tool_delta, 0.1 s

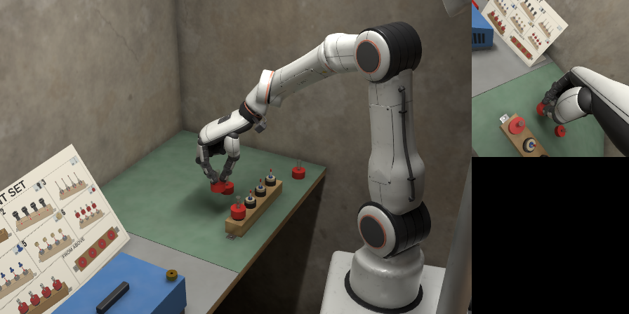R -53 811 1327, -2 100 0, -99 -2 14, 2, tips 21 53 177, 34 76 178, 8 78 178, -14 58 85, -31 58 76. Base. Camera 959, 0 49 87, 100 1 0

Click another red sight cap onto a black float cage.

R480460487501500500498t501505498i499497499m500497499r500502499l501500499 B500500500
